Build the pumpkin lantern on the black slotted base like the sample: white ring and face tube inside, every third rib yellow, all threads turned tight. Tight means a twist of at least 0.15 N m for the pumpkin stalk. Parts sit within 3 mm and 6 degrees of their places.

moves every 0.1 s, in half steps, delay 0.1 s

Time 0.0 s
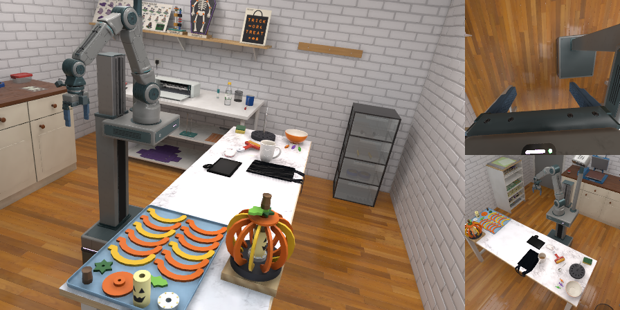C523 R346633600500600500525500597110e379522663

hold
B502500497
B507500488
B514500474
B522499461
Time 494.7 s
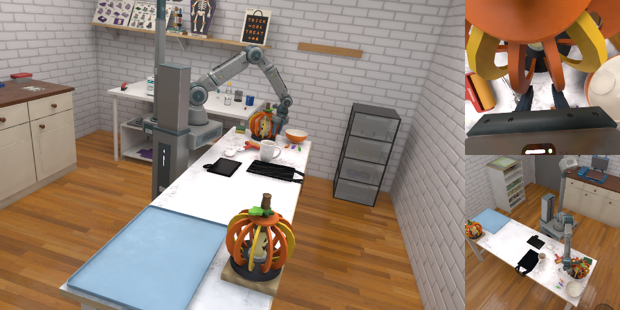C523 R589674756490598515584500555038e536553730

R506496487500498500500
R510492494498494499500
R513486504499488498500
R523482508499476498500
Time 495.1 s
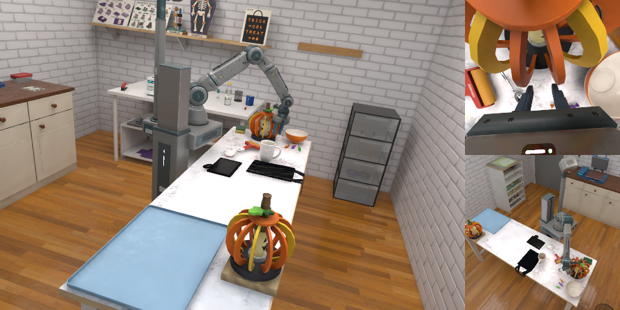C523 R591673755490598514582500557038e537553729

R532480505499468498500
R535482508499466498500
R535486516497464497500
R533488522497464495500
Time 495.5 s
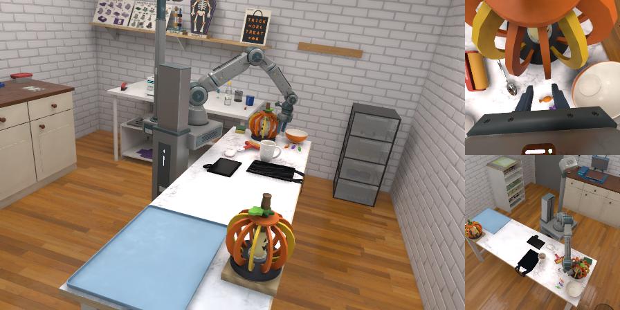C523 R597669756489599511569499573038e538555729

R532490526499464496500
R529494529499464498500
R526496534497464497500
R518498538497464495500
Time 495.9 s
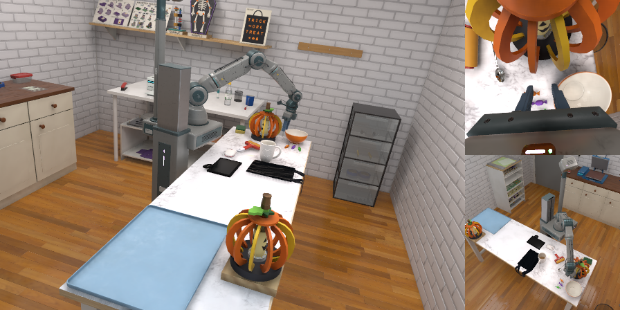C523 R604667762490599507546499589038e541560732

R512500539499464496500
R505500541499464498500
R498504543499464498500
R492504542499466496500
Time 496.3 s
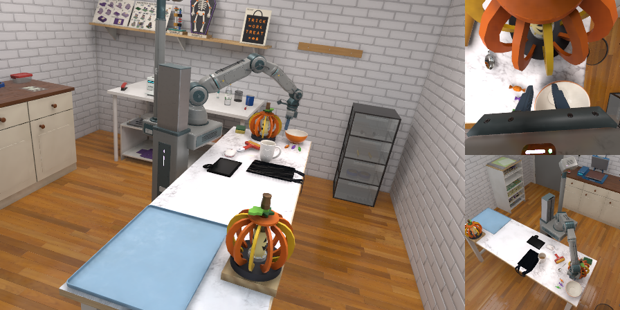C523 R607667770491600503521499598038e542565737

R490504537499468496500
R488504536499476498500
R489504532498484499500
R493502519
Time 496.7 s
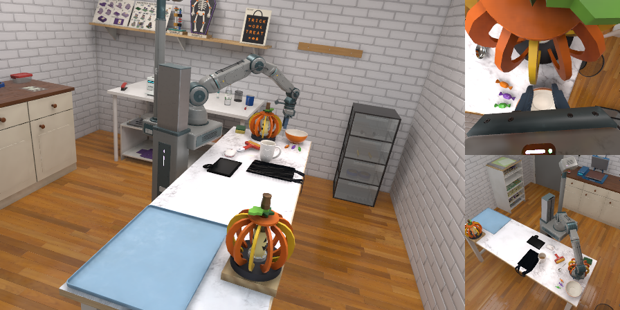C523 R605668779493600500497500600038e542567741

hold
R500500500
R500500500
hold
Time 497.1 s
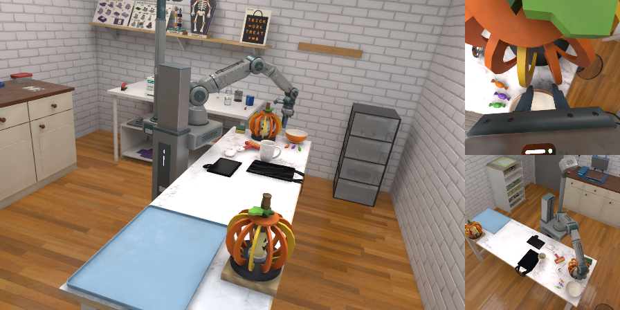C523 R604669781493600499494500600038e541567743

hold
hold
R492500500e500494492
R485500500501500498500
R485500500
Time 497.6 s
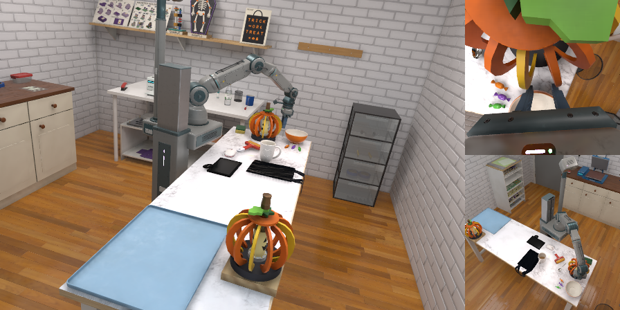C523 R603669781493600499494500600038e541567742

R489500503
R493500502
R496500499
hold
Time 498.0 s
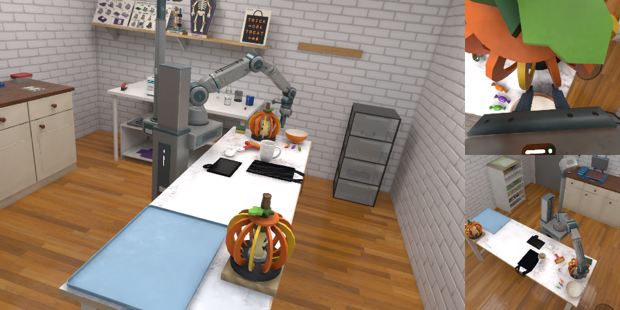C523 R601669781494600500494500600037e540564742

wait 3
R500500500
hold
R502500501
hold
R502500501
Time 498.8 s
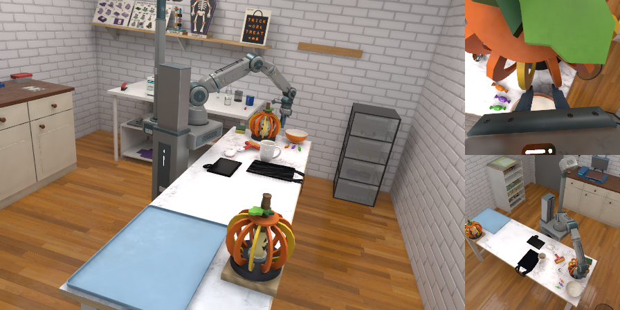C523 R601669781494600500494500600038e540565742

hold
R502500501
hold
R502500499
